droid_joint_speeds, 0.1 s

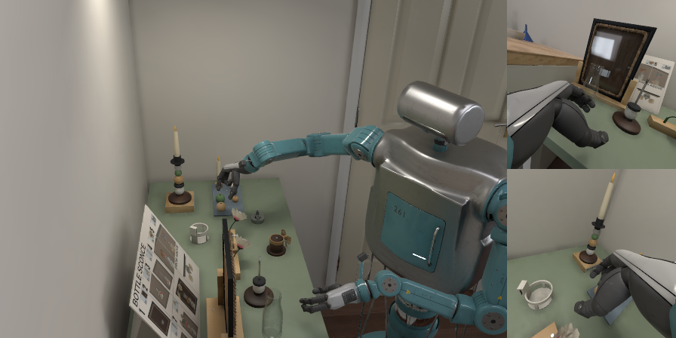R joints -25 60 39 118 28 -85 103, 390 -604 152, 42 0 -91, 1 -100 1, 37, tips 15 11 124, 15 82 125, 6 44 74. L joints 13 9 -50 108 -24 -38 100, 444 -91 66, 29 -82 -49, -96 -26 -12, 54, tips 15 -12 124, 21 -81 125, 4 -81 125. Torso joints 279. Base. Camera 1236 632 1068, -54 -69 -48, -79 61 2

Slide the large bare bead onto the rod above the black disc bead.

[-0.14, -0.32, 0.11, -0.54, -0.09, 0.69, -0.43, 0.62, 0.000, 0.000, 0.000, 0.000, 0.000, 0.000, 0.000, 0.000, 0.000, 0.00, 0.00, 0.00, 0.00, 0.00, 0.00, 0.00, 0.44, 0.000, 0.000, 0.000, 0.000, 0.000, 0.000, 0.000, 0.000, 0.000, 0.000, 0.000, 0.000, 0.00]
